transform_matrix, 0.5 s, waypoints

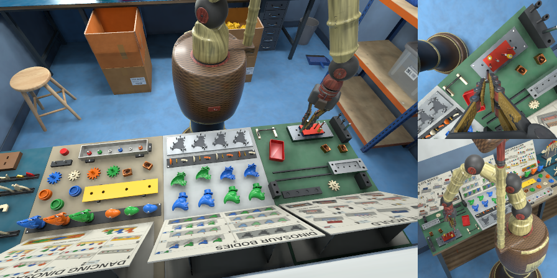R 387 374 119, 0 0 -100, 62 78 0, 8. Base. Camera 877 -134 800, -56 10 -83, 14 99 2
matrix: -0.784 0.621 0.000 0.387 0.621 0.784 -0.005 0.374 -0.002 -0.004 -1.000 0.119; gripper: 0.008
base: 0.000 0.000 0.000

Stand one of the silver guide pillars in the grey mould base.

matrix: -0.784 0.621 -0.001 0.388 0.621 0.784 -0.004 0.375 -0.002 -0.004 -1.000 0.118; gripper: 0.000
